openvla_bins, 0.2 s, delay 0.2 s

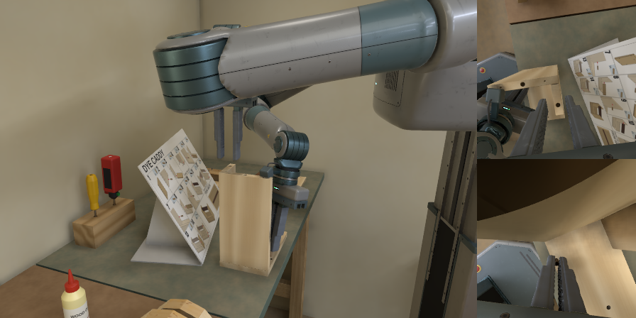R 86 220 917, -16 97 16, -64 -23 74, 6. L -24 -13 871, 0 95 30, -94 -10 33, 30. Base. Camera 538, 0 -95 -30

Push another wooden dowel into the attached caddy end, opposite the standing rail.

128 131 129 128 128 128 1 128 128 128 128 128 128 59 128 128 128
